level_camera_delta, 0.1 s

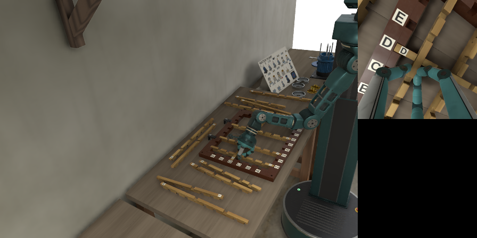R 219 1046 1266, -24 96 15, 59 2 81, 8, tips 0 -22 152, 7 4 147, -6 4 148. Base. Camera 1072, -6 52 85, 99 12 0

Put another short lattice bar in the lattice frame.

R500506500500500499492t500525486i495488494m507488493 B500500500
